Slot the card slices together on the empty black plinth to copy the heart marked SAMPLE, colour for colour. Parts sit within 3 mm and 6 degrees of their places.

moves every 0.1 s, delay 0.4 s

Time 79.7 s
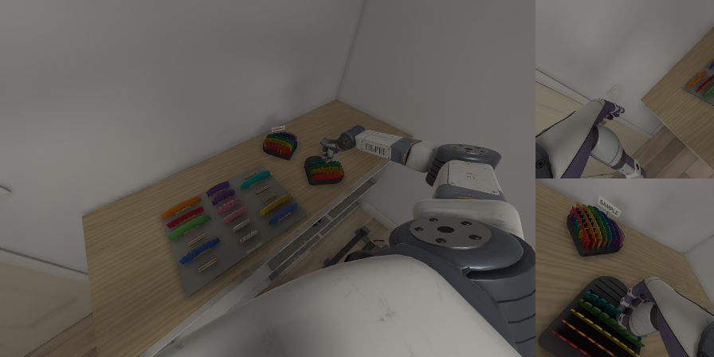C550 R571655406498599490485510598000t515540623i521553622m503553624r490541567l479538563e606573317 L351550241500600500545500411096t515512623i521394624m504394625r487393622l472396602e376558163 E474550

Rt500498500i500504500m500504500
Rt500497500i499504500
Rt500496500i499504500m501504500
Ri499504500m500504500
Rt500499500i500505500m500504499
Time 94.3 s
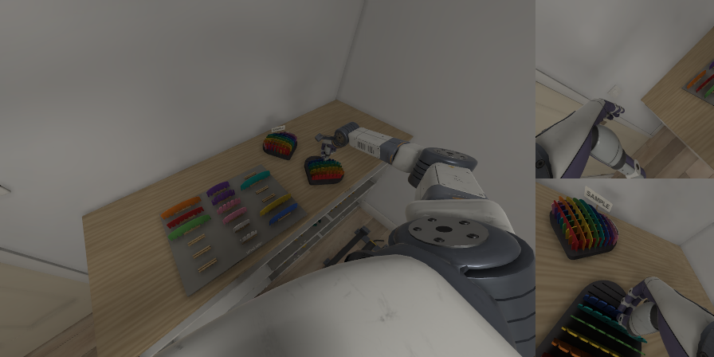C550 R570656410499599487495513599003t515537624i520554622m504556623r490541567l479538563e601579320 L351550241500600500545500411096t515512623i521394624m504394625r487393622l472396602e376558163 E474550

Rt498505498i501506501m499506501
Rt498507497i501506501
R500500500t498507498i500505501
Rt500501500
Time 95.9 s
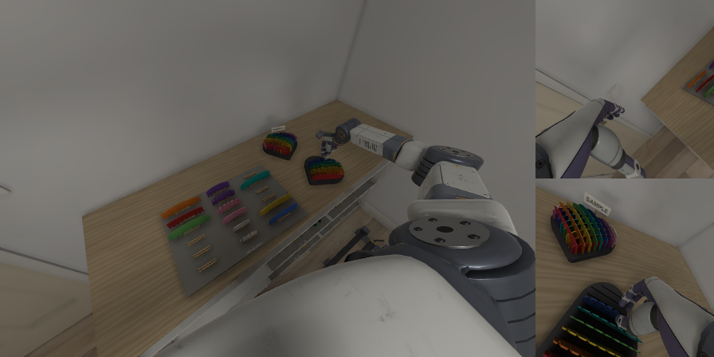C550 R570649410499599487495513599014t515537625i521566625m504566625r490541567l479538563e603576319 L351550241500600500545500411096t515512623i521394624m504394625r487393622l472396602e376558163 E474550

R446502476501492500500
R443503475501492500500
R442503474502492501500e489508507
R443502475502492501500
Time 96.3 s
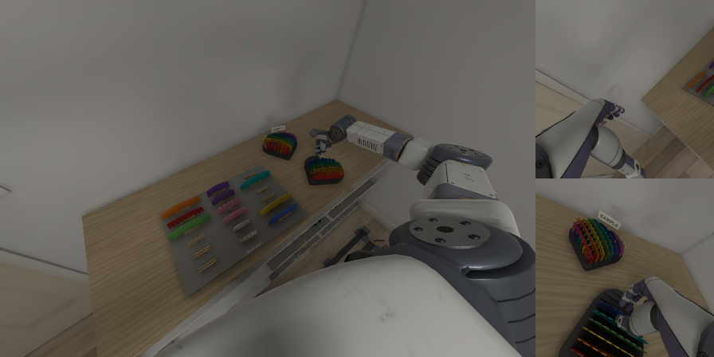C550 R553646403500599489487511599014t515537625i521566625m504566625r490541567l479538563e604575318 L351550241500600500545500411096t515512623i521394624m504394625r487393622l472396602e376558163 E474550

R442502475501492501500
R443502475501492500500
R443502475502492500500
R443502475502492501500
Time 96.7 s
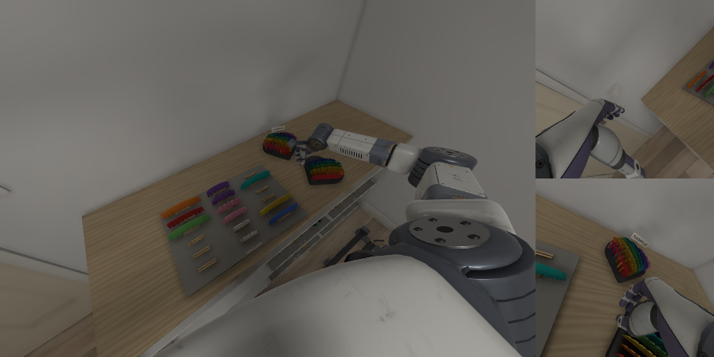C550 R531647393500600491476508597014t515537625i521566625m504566625r490541567l479538563e599579321 L351549241500600500545500411096t515512623i521394624m504394625r487393622l472396602e376558163 E474550

R443502474502492501500e470515510
R444502475502492500500e467514510
R444502475502492500500e464515509
R443502475501493501500e461516507
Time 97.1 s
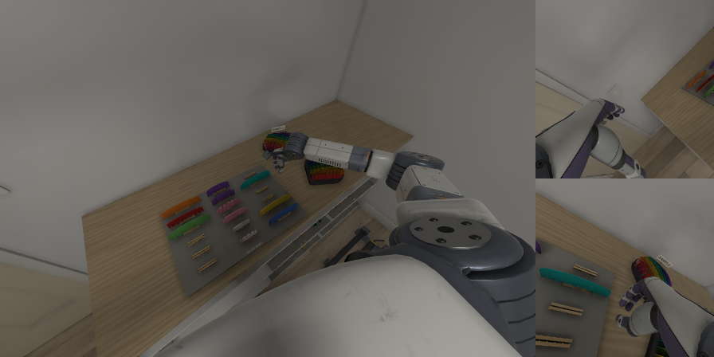C550 R506648382500600494465506593014t515537625i521566625m504566625r490541567l479538563e589587325 L351549241500600500545500411096t515512623i521394624m504394625r487393622l472396602e376558163 E474550

R443502475502492501500e459514506
R445502475502492500500e458512504
R449502477502493500500e460510502
R456501481501494501500e464508501
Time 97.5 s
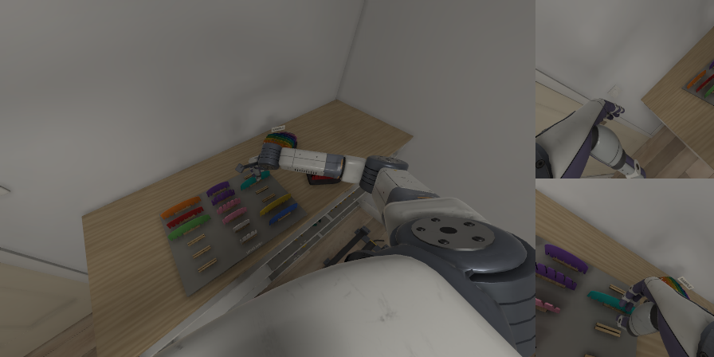C551 R481648371500600497454503589014t515537625i521566625m504566625r490541567l479538563e573594329 L351549241500600500545500411096t515512623i521394624m504394625r487393622l472396602e376558163 E474550

R466501485501495501500e472506500
R477501489501497500500e481504499
R488501494
hold
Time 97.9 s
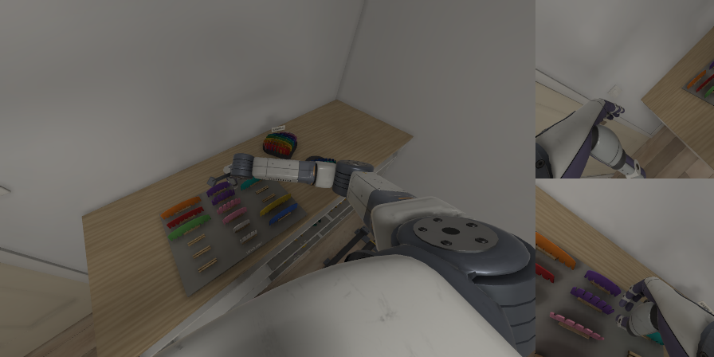C550 R459649362500600499445501583014t515537625i521566625m504566625r490541567l479538563e556598330 L351550241500600500545500411096t515512623i521394624m504394625r487393622l472396602e376558163 E474550

hold
hold
R501508501
R501515502
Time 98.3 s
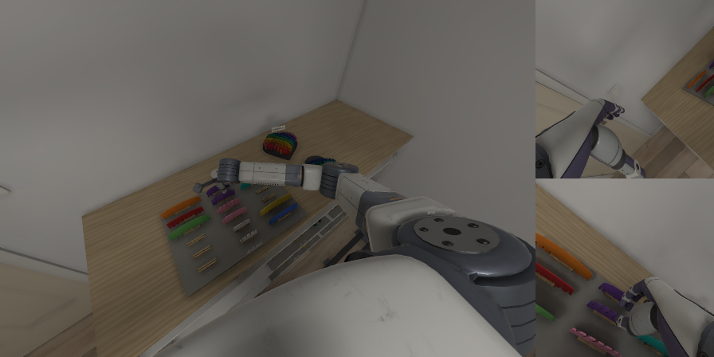C550 R453650359500600500443500582014t515537625i521566625m504566625r490541567l479538563e550599329 L351549241500600500545500411096t515512623i521394624m504394625r487393622l472396602e376558163 E474550

R500516503
R498511503500500501500
hold
hold
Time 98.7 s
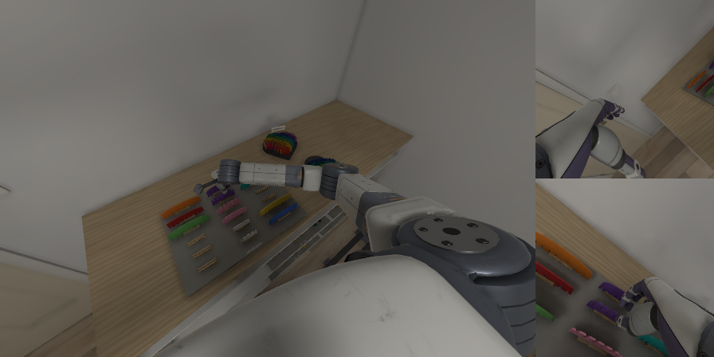C550 R453654359500600500443500582014t515537625i521566625m504566625r490541567l479538563e550600329 L351549241500600500545500411096t515512623i521394624m504394625r487393622l472396602e376558163 E474550

hold
R500500500
Rt501506498i500496500m500496500
Rt501506499i500493499m500496501
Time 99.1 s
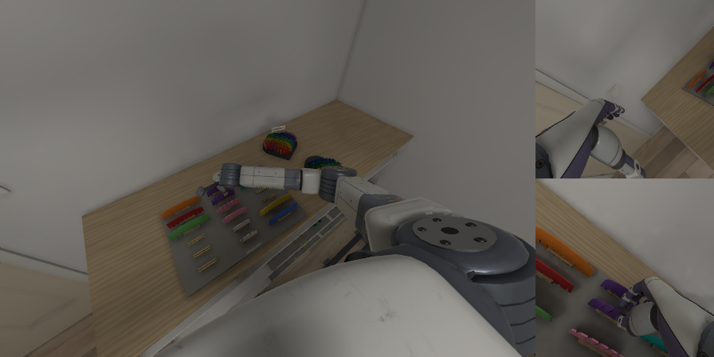C550 R452656360499600500443500582014t515537625i521566625m504566625r490541567l479538563e550601328 L351549241500600500545500411096t515512623i521394624m504394625r487393622l472396602e376558163 E474550

Rm500496501
Ri500493498m500495500
Rt500503499i500493498m500494499
Rt500504498i500493498m500493498
Rt499505498i500494498m500493498
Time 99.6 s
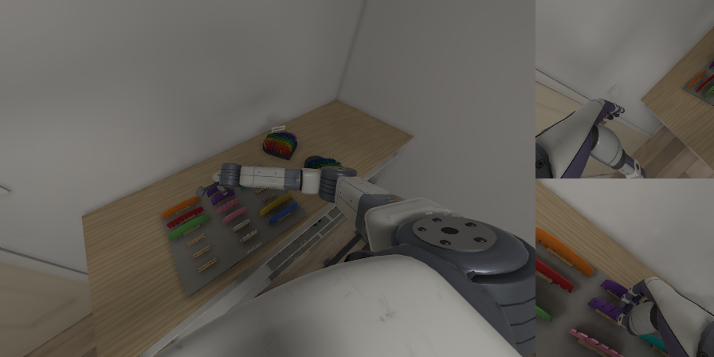C550 R452656360499600500443500582005t516542624i521560624m504562626r490541567l479538563e550601328 L351549241500600500545500411096t515512623i521394624m504394625r487393622l472396602e376558163 E474550

Rt499506498i499493498m500495498
Rt499507497i499493497m500493497
Rt500509497i499492497m501492496
Rt501510496
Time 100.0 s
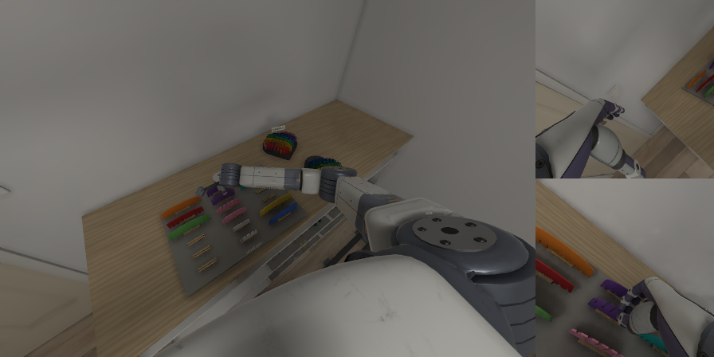C551 R452656360499600500443500582000t516542623i522555623m504556625r490541567l479538563e550601328 L351549241500600500545500411096t515512623i521394624m504394625r487393622l472396602e376558163 E474550

Rt502512496i499492497m501492496
hold
R500499500
R500493500
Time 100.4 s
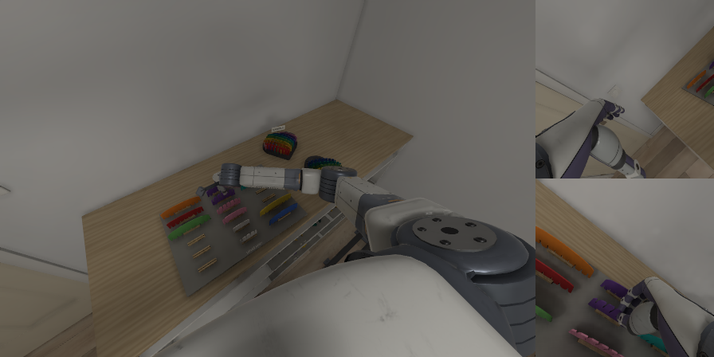C550 R452656360499600500443500582000t515541624i521553623m505553624r490541567l479538563e550601328 L351549241500600500545500411096t515512623i521394624m504394625r487393622l472396602e376558163 E474550

R501484501
R505473503500501500500
R512467506499502499500e510484510
R529473514499504499500e523483509
R546483522499507498500
